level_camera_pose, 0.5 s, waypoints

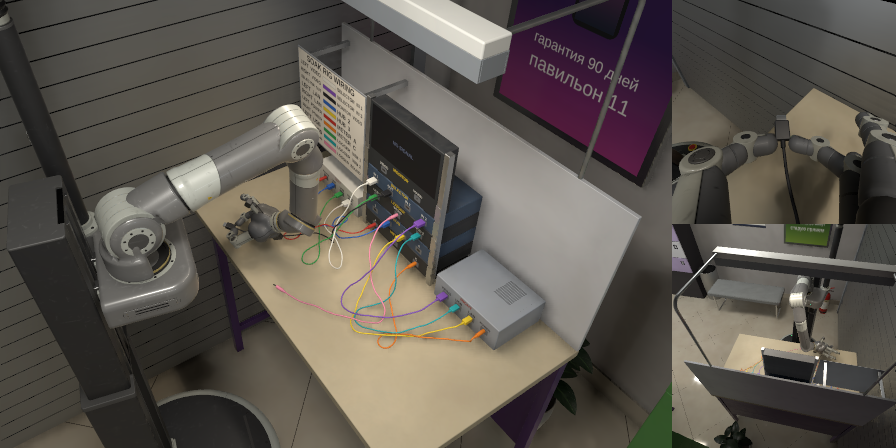R -313 1270 1333, -78 48 39, 38 -13 92, 12, tips 0 -20 158, 30 101 174, 0 16 161, -30 102 173. Camera 1338, 0 69 73, 100 0 0
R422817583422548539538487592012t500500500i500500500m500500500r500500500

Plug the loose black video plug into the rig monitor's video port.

R428795585416528547546488588000t500507496i500495502m500487493r500493503
